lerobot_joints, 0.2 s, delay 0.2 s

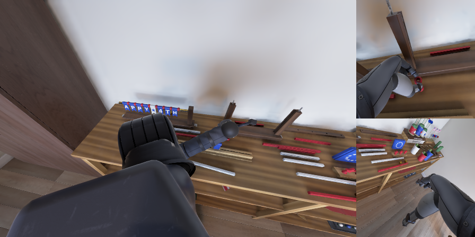R joints 72 48 -49 121 -121 102 -124, 511 -201 1177, 0 0 -100, 100 0 0, 96, tips 15 -12 123, 21 106 124, 4 106 125, -13 107 122, -28 104 102. L joints 4 18 2 113 -13 -85 82, 523 380 921, 43 -10 -90, -29 -96 -3, 8, tips 15 -29 124, 16 -61 125, 6 -44 63, -9 -41 56, -22 -41 51. Torso joints 775. Base. Head 70 46. Camera 78 76 1488, 24 65 -72, 94 -34 0
{"right_j1.pos": 72.1, "right_j2.pos": 48.1, "right_j3.pos": -48.7, "right_j4.pos": 121.0, "right_j5.pos": -121.4, "right_j6.pos": 102.4, "right_j7.pos": -123.5, "right_grip.pos": 100, "right_thumb_x.pos": 15.0, "right_thumb_y.pos": -12.0, "right_thumb_z.pos": 123.1, "right_index_x.pos": 21.1, "right_index_y.pos": 105.6, "right_index_z.pos": 124.2, "right_middle_x.pos": 4.0, "right_middle_y.pos": 106.3, "right_middle_z.pos": 125.3, "right_ring_x.pos": -12.5, "right_ring_y.pos": 106.7, "right_ring_z.pos": 121.6, "right_little_x.pos": -28.1, "right_little_y.pos": 104.4, "right_little_z.pos": 102.2, "left_j1.pos": 4.1, "left_j2.pos": 18.1, "left_j3.pos": 1.6, "left_j4.pos": 113.2, "left_j5.pos": -13.3, "left_j6.pos": -84.6, "left_j7.pos": 81.6, "left_grip.pos": 8, "left_thumb_x.pos": 15.3, "left_thumb_y.pos": -29.4, "left_thumb_z.pos": 124.2, "left_index_x.pos": 15.7, "left_index_y.pos": -61.0, "left_index_z.pos": 125.3, "left_middle_x.pos": 6.5, "left_middle_y.pos": -43.9, "left_middle_z.pos": 63.4, "left_ring_x.pos": -9.5, "left_ring_y.pos": -40.9, "left_ring_z.pos": 56.5, "left_little_x.pos": -21.5, "left_little_y.pos": -41.3, "left_little_z.pos": 51.3, "t1.pos": 775.2, "forward.pos": 0.0, "left.pos": 0.0, "turn_left.pos": 0.0, "pan.pos": 70.0, "tilt.pos": 45.9}

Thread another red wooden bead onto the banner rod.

{"right_j1.pos": 72.0, "right_j2.pos": 48.1, "right_j3.pos": -48.7, "right_j4.pos": 121.1, "right_j5.pos": -121.4, "right_j6.pos": 102.3, "right_j7.pos": -123.5, "right_grip.pos": 100, "right_thumb_x.pos": 14.9, "right_thumb_y.pos": -12.0, "right_thumb_z.pos": 123.1, "right_index_x.pos": 21.1, "right_index_y.pos": 105.6, "right_index_z.pos": 124.3, "right_middle_x.pos": 3.9, "right_middle_y.pos": 106.3, "right_middle_z.pos": 125.3, "right_ring_x.pos": -12.6, "right_ring_y.pos": 106.7, "right_ring_z.pos": 121.6, "right_little_x.pos": -28.2, "right_little_y.pos": 104.3, "right_little_z.pos": 102.2, "left_j1.pos": -5.7, "left_j2.pos": 27.9, "left_j3.pos": 12.5, "left_j4.pos": 127.7, "left_j5.pos": -3.1, "left_j6.pos": -97.6, "left_j7.pos": 71.1, "left_grip.pos": 0, "left_thumb_x.pos": 17.0, "left_thumb_y.pos": -46.9, "left_thumb_z.pos": 118.6, "left_index_x.pos": 18.4, "left_index_y.pos": -44.7, "left_index_z.pos": 119.5, "left_middle_x.pos": 6.5, "left_middle_y.pos": -45.0, "left_middle_z.pos": 62.7, "left_ring_x.pos": -10.6, "left_ring_y.pos": -42.8, "left_ring_z.pos": 55.7, "left_little_x.pos": -21.2, "left_little_y.pos": -41.3, "left_little_z.pos": 51.1, "t1.pos": 775.7, "forward.pos": 0.0, "left.pos": 0.0, "turn_left.pos": 0.0, "pan.pos": 69.9, "tilt.pos": 45.8}
